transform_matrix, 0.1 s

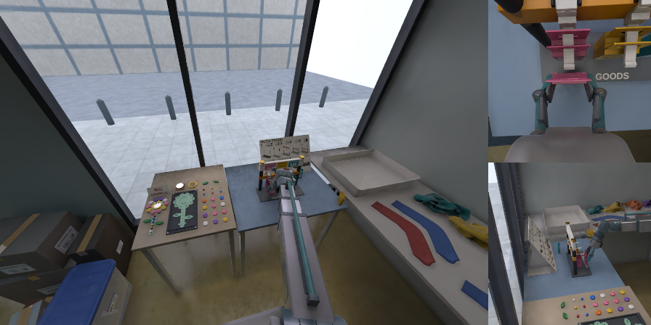R 722 -190 59, 47 -1 -88, -2 -100 0, 51. Base. Camera 40 151 823, 78 -17 -60, -22 -98 0
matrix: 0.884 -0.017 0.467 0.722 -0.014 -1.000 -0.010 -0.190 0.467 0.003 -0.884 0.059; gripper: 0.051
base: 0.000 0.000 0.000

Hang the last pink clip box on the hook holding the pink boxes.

matrix: 0.884 -0.015 0.467 0.723 -0.013 -1.000 -0.008 -0.191 0.467 0.001 -0.884 0.057; gripper: 0.050
